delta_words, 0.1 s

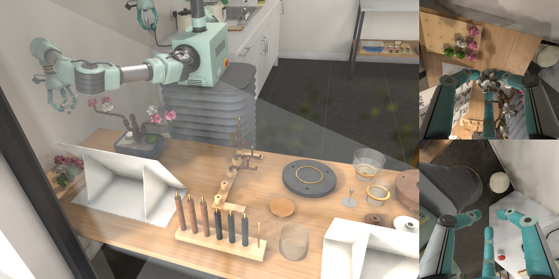R -349 397 1641, 0 100 0, -9 0 100, 33, tips 0 -24 146, 21 12 146, -21 12 146. L -640 557 1119, 0 100 0, -38 0 92, 34, tips 0 24 146, 22 -13 146, -21 -13 146. Base. Camera 1577, -5 57 82, 100 8 0

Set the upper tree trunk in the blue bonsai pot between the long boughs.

R left 1 open 1t500500500i500500500m500500500 L left 1 down 1 close 15t500484493i479512489m520512489 B497499509
